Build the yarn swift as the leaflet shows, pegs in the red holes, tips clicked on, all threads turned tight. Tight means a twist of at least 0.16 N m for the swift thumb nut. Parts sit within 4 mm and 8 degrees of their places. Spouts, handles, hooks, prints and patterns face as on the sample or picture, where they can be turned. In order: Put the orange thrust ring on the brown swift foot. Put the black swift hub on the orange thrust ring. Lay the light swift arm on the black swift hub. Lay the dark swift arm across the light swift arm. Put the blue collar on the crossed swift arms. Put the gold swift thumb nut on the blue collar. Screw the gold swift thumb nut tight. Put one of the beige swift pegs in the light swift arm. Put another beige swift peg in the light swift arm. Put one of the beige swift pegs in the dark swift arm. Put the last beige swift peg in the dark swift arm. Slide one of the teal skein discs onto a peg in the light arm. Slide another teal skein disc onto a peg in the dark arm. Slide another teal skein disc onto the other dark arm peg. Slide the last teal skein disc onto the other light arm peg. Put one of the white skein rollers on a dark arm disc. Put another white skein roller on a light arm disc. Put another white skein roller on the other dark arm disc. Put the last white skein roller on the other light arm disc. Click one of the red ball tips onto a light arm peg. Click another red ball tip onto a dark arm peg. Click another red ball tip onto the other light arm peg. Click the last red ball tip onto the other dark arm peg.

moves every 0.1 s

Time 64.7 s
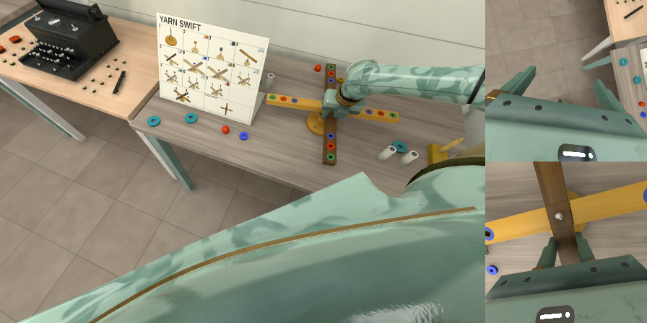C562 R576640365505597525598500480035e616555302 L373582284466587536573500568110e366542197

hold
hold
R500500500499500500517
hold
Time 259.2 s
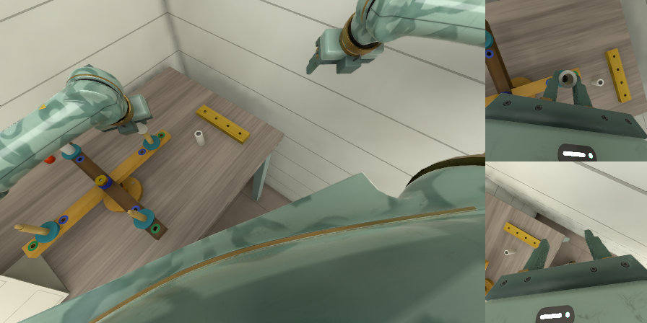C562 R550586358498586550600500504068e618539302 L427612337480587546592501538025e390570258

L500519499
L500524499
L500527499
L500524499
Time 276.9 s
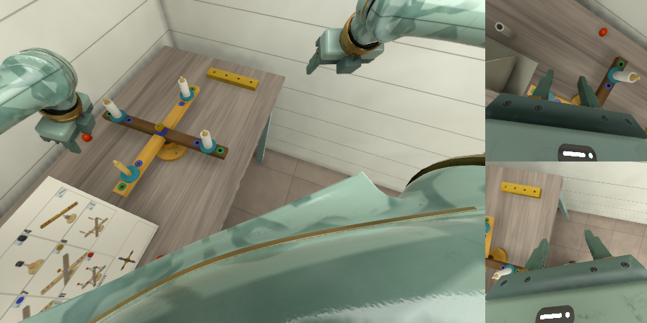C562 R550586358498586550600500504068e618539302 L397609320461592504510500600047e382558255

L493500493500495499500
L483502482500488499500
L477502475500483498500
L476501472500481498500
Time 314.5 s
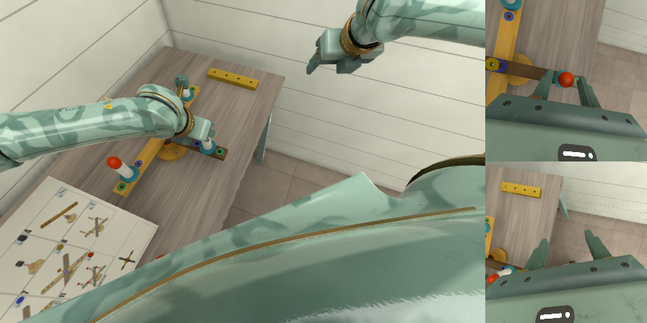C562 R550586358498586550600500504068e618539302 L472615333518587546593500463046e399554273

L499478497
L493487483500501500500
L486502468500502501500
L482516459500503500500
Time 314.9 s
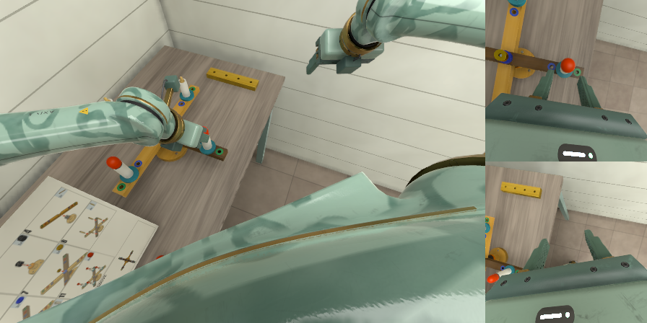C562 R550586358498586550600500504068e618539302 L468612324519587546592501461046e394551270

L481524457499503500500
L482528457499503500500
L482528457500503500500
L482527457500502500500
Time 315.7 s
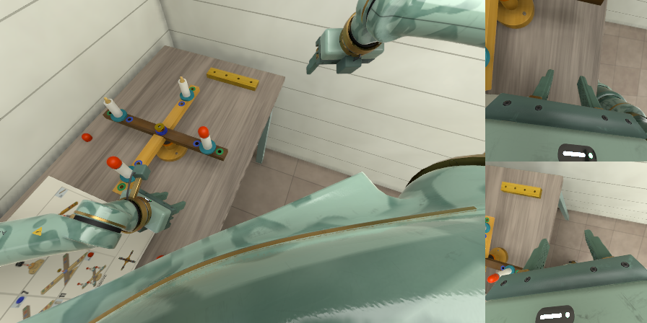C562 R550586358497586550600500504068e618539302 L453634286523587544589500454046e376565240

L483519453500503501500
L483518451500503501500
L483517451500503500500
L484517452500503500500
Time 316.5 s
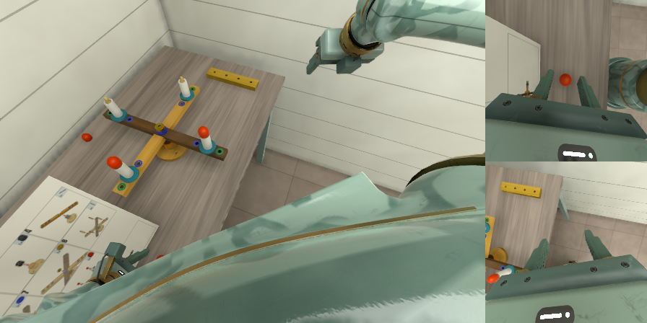C562 R550586358498586550600500504068e618539302 L441650253526587542585500447046e369564207

hold
hold
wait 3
L500500501
hold
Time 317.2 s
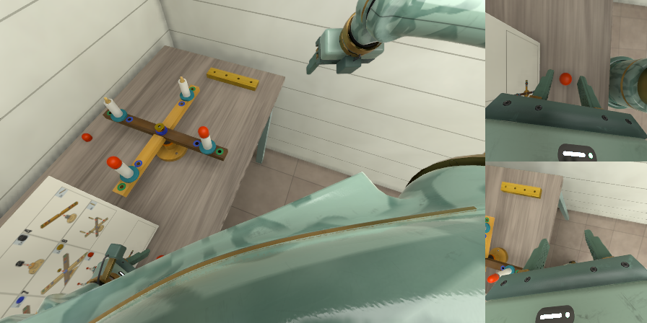C562 R550586358498586550600500504068e618539302 L441650253526587542585500447046e370565207

hold
L500499500
hold
L500501500
L502506498
L503512497
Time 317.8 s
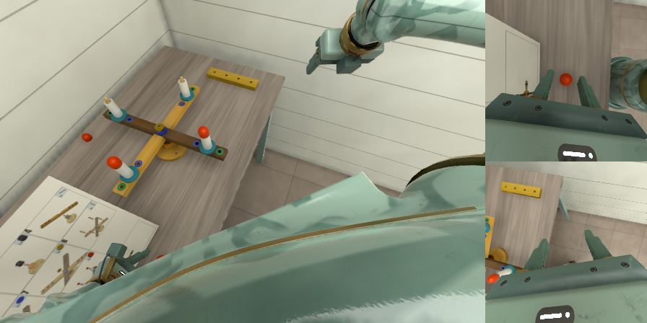C562 R550586358498586550600500504068e618539302 L442651253526587542585500447046e370565208

L502516498
L501518499
L500517499
L500513499
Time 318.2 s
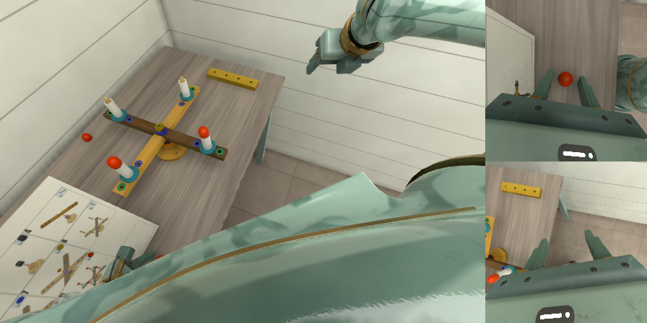C562 R550586358498586550600500504068e618539302 L442659253526587542585500447046e372570209

L500507500
L500502500
hold
L500499500500500500460
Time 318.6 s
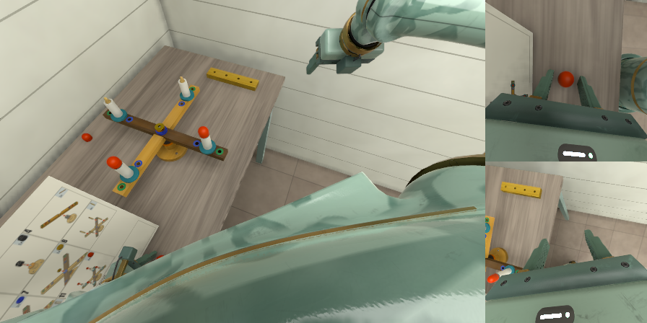C562 R550586358498586550600500504068e618539302 L442661253526587542585500447046e372571210

L500499500500500500460
L500500500500500500460
L500500499500500500490
L500500499500500500490
L500500500500500500490
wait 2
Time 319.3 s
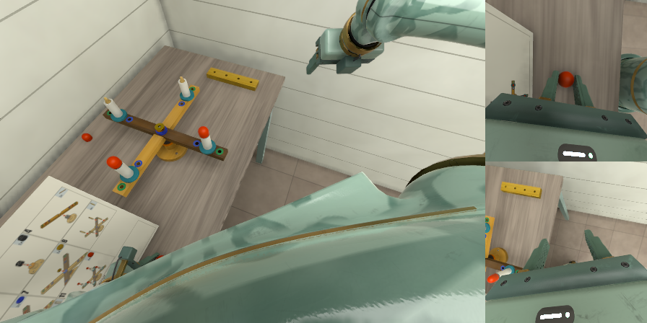C562 R550586358498586550600500504068e618539302 L442660253526587542585500447028e372571209

hold
hold
L500492500
L500483500
L500476501
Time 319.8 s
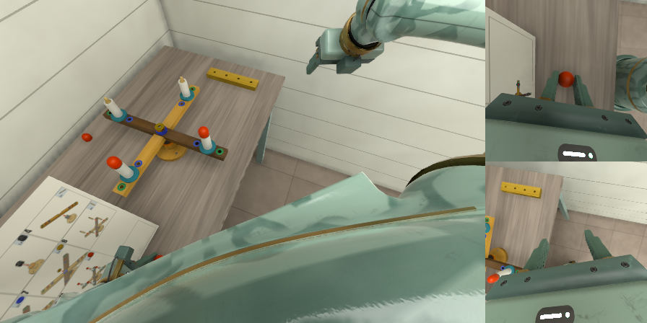C562 R550586358498586550600500504068e618539302 L442656253526587542585500448028e371569209

L500473502
L499473502
L499476502
L500486501
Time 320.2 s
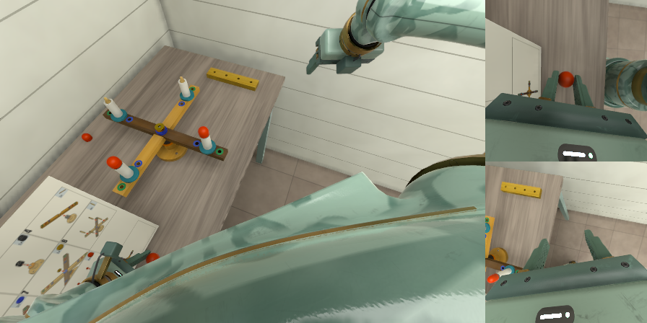C562 R550586358498586550600500504068e618539302 L442645254526587542585500447028e369563206

L500495500
hold
L500500500
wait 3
L500500499
hold
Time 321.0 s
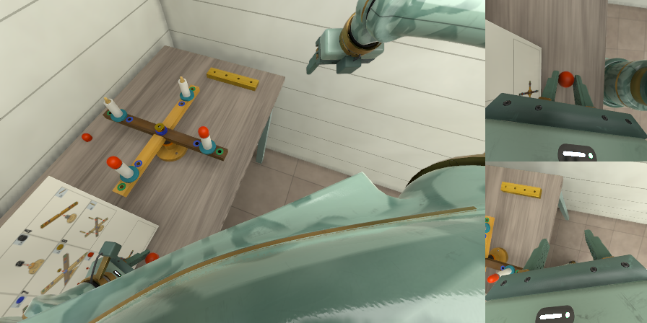C562 R550586358498586550600500504068e618539302 L442645254526587542585500447028e369562206

hold
L500500500
hold
B502499497
B507494489
B513488478
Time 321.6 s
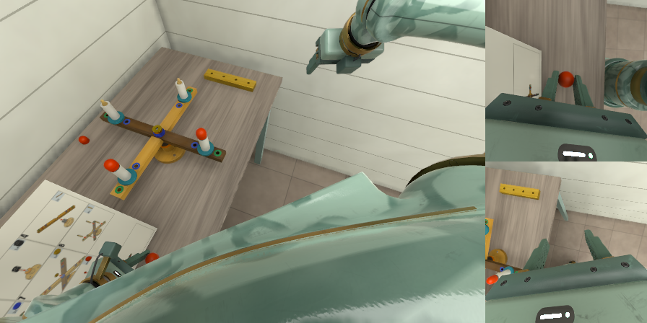C562 R550586358498586550600500504068e619539303 L442645254526587543585500447028e369562207

B520483468
B525479461
B527476456
L500500500 B528475455
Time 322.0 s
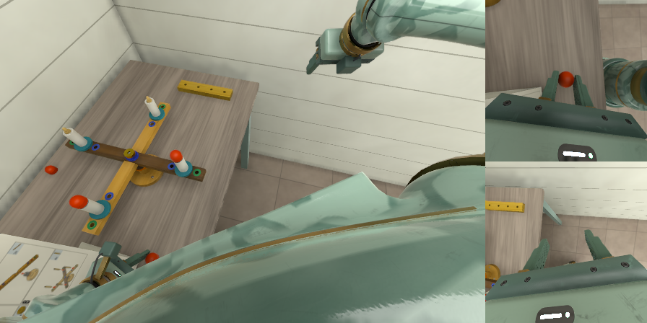C562 R550586358498586550600500504068e617539302 L442645254526587542585500447028e369562201

B527477457
B523480462
B518484470
B512489480
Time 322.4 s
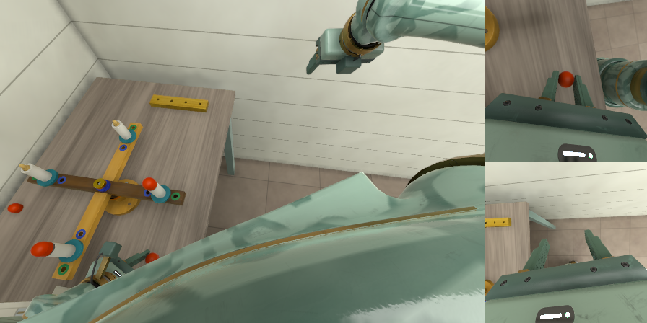C562 R550586357497587550600500504068e617539302 L442645254526587542585500447028e368562203

hold
hold
hold
hold
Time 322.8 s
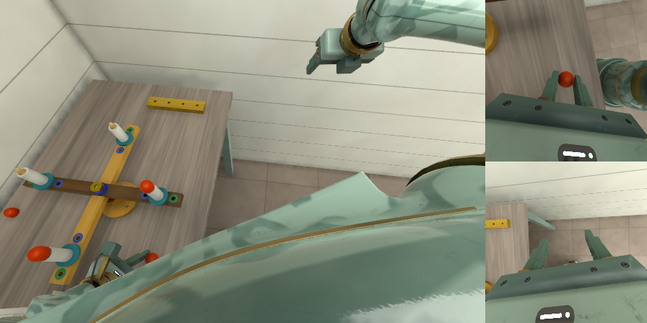C562 R550586358498586550600500504068e619539303 L442645254526587543585500447028e369562206

hold
hold
hold
hold
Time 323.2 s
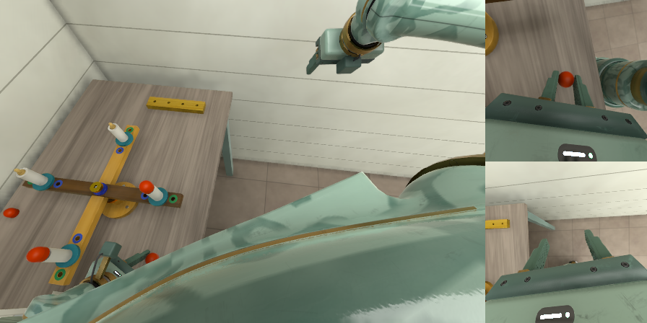C562 R550586358498586550600500504068e618539302 L442645254526587542585500447028e369562206

L494493509500497500500
L487486520500494500500
L481482530500491500500
L476480537500488500500
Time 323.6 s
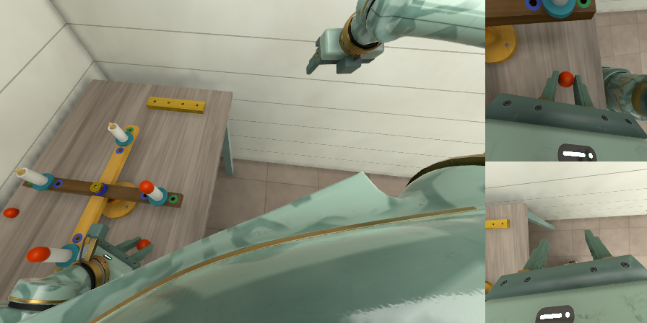C562 R550586358498586550600500504068e618539302 L435639264522587545590500457028e368559207

L473478541500487500500
L472478542500487500500
L472478544501487500500
L473479544501487500500
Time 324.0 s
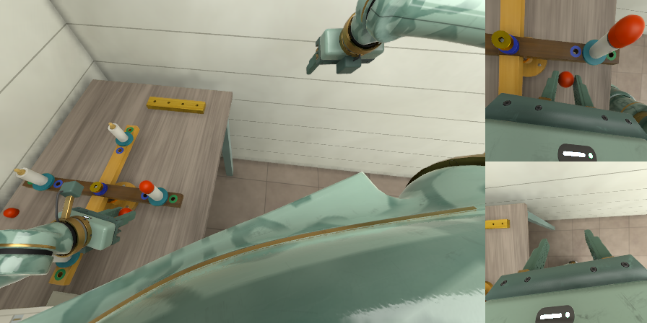C562 R550586358498586550600500504068e618539302 L425631280514587548596500472028e366553211

L475480545500487501500
L476481547500487501500
L478484548501487500500e502491530
L480486548501487500500
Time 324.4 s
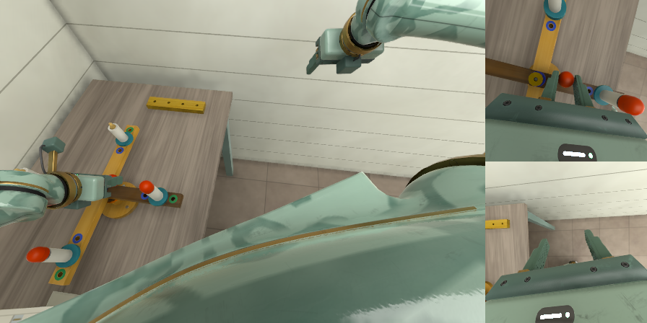C562 R550586358498586550600500504068e618539302 L414623302503587550600500494028e366550222

L482485549500487500500
L485483549500487500500
L488480547501487501500
L490477543501488501500
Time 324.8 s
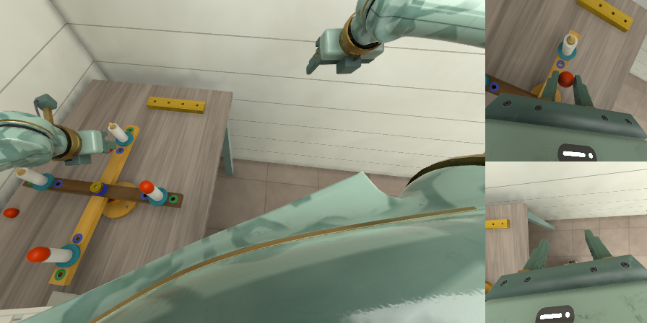C562 R550586358498586550600500504068e618539302 L408615323493587549599500513028e370547238

L493480534500490500500
L495485525500493500500
L498492513
L499497504501499500500
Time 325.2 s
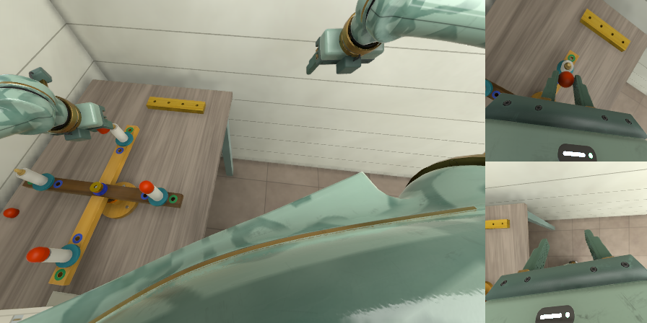C562 R550586358498586550600500504068e618539302 L406610332489587549598500522028e374544246

hold
hold
hold
hold
L499500508
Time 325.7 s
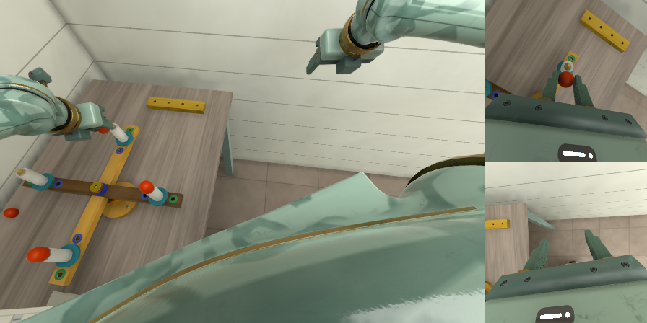C562 R550586358498586550600500504068e618539302 L406610332489586549598500522028e373544246

L498500517
L498503519
L499505515
L499507507500500501500
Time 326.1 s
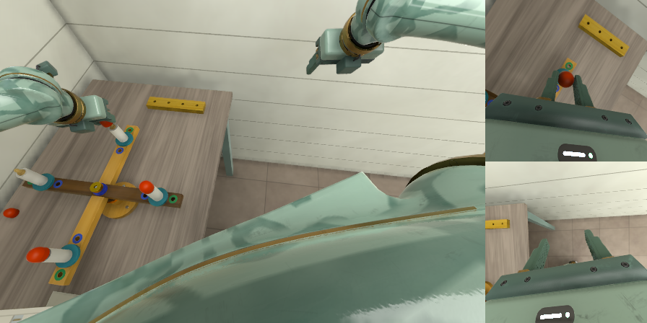C562 R550586358498586550600500504068e618539302 L405611339489587549598500522028e376545251

L499508501
L500508499
L500508500499500500500
L501508502497500500500
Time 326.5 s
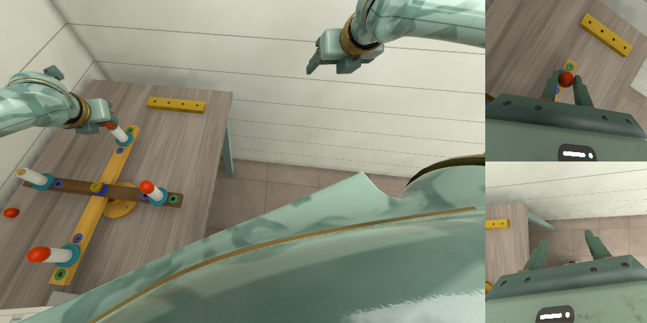C562 R550586358498586550600500504068e618539302 L405615340489587548598501522028e377547252

L501508504496500500500
L500507504495500501500
L500507503495500501500
L500504502
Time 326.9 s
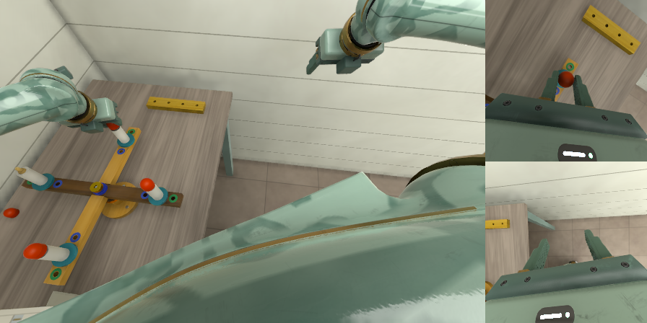C562 R550586358498586550600500504068e618539302 L405618342488590542598503522028e380548256

L500502500499500500500
hold
hold
L500503499
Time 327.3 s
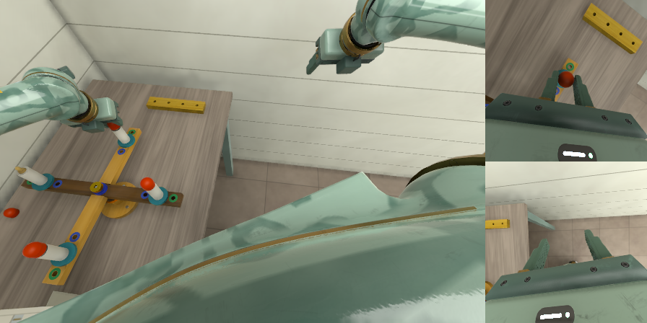C562 R550586358498586550600500504068e618539302 L405619342488590541598503522028e381548257

L500506499
L500509499
L500511498
L500513498
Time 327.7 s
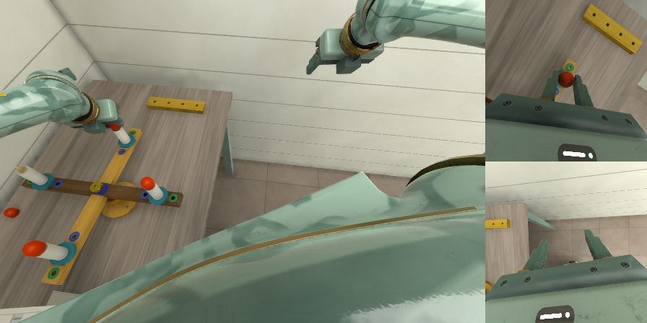C562 R550586358498586550600500504068e618539303 L405620342487590543598504522028e381549257

L499515498
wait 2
L499513497
hold
L500512497
L500505498
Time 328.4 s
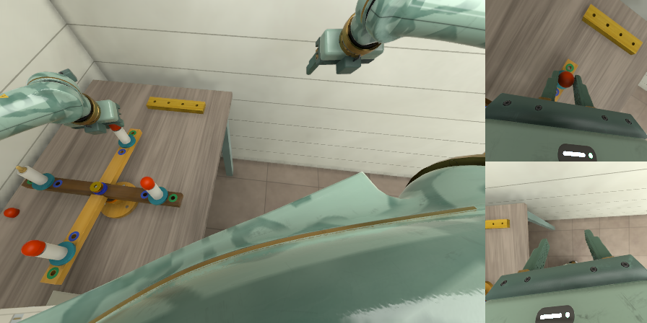C562 R550586358497586550600500504068e618540303 L405620343487589543598504522028e380549257

L499498498
L499495497500499499500
L499493495504499499500
L499491494506500499500
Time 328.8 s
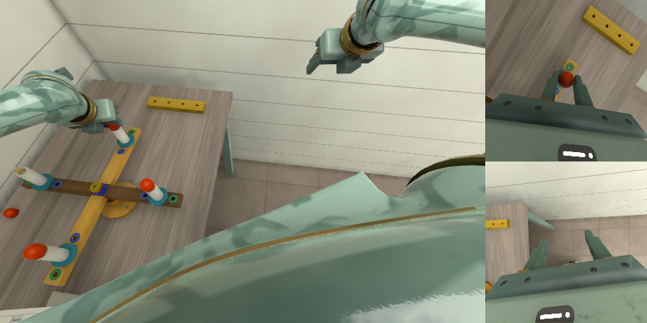C562 R550586357498587550600500504068e618539302 L405618341488589544597502522028e379548255

L500492495505500499500e493495491
L500496497
L500499499500500500518
hold
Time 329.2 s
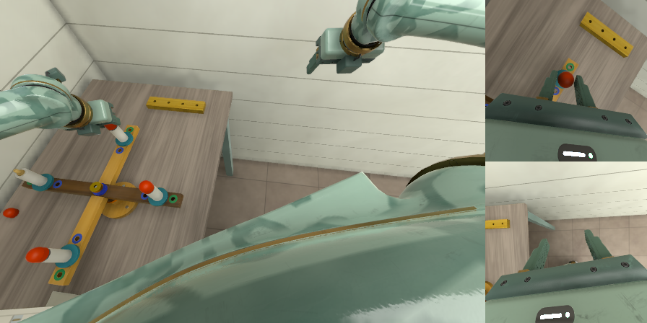C562 R550586357498586550600500504068e618539302 L405616340489587549597500522046e377547252

hold
hold
L500498500
L500487500
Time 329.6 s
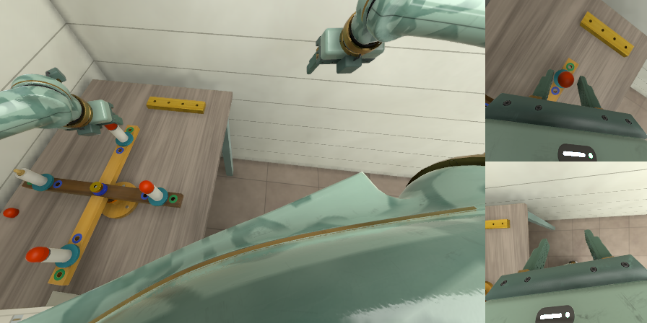C562 R550586358498586550600500504068e618539302 L405616340489587548597500522046e377546253

L499477497
L493476484500496500500
L486483469500491500500
L481494458500488500500
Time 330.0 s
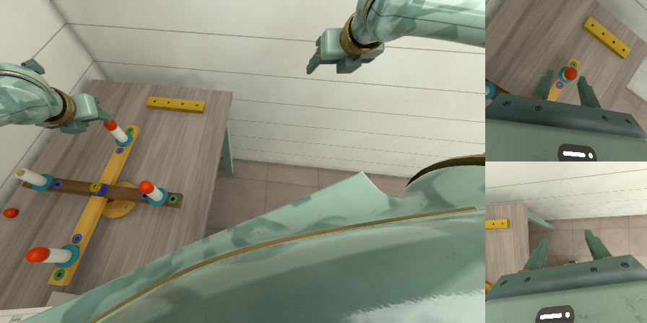C562 R550586358498586550600500504068e618539302 L402607333486587548596500528046e373542246

L479506453500487500500
L479512452500487500500
L478515452500487500500
L477517452499487500500
